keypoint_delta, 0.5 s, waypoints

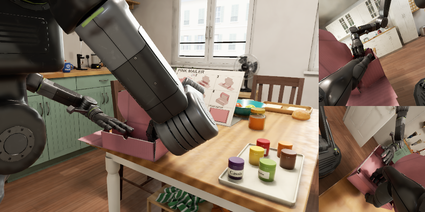R 12 311 772, 8 98 16, -91 1 40, 41, tips 15 23 124, 21 79 125, 4 77 125, -12 72 122, -28 75 109. L -191 348 857, 28 86 -42, -78 46 43, 28, tips 56 -104 74, 26 -141 100, 4 -154 101, -17 -145 98, -39 -121 88. Base. Camera 353, 0 22 97, 100 -1 0

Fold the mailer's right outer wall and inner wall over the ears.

R509488497479507515466491512t500497500i500503500m500503500r500503500l500503500 L502501500503497498496501502t500500500i500499498m500501500r500501500l499497495 B500500499
